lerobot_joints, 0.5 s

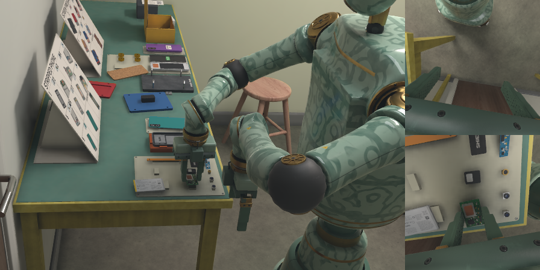R joints 54 29 -70 102 92 -115 7, 417 -119 35, 0 0 -100, -99 -11 0, 33. L joints 91 37 -106 127 103 -93 121, 336 126 118, 0 1 -100, 0 100 1, 110. Torso joints 368. Base. Camera 581 1031 859, -14 -85 -51, -99 10 9
{"right_j1.pos": 53.7, "right_j2.pos": 29.3, "right_j3.pos": -70.4, "right_j4.pos": 102.1, "right_j5.pos": 92.4, "right_j6.pos": -115.2, "right_j7.pos": 7.3, "right_grip.pos": 30, "left_j1.pos": 91.4, "left_j2.pos": 36.5, "left_j3.pos": -106.4, "left_j4.pos": 127.3, "left_j5.pos": 103.3, "left_j6.pos": -92.6, "left_j7.pos": 120.5, "left_grip.pos": 100, "t1.pos": 368.1, "forward.pos": 0.0, "left.pos": 0.0, "turn_left.pos": 0.0}

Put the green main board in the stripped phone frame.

{"right_j1.pos": 54.5, "right_j2.pos": 41.2, "right_j3.pos": -64.2, "right_j4.pos": 100.5, "right_j5.pos": 98.7, "right_j6.pos": -112.3, "right_j7.pos": -5.8, "right_grip.pos": 28, "left_j1.pos": 91.4, "left_j2.pos": 36.5, "left_j3.pos": -106.4, "left_j4.pos": 127.3, "left_j5.pos": 103.3, "left_j6.pos": -92.6, "left_j7.pos": 120.5, "left_grip.pos": 100, "t1.pos": 368.1, "forward.pos": 0.1, "left.pos": -0.1, "turn_left.pos": 0.0}
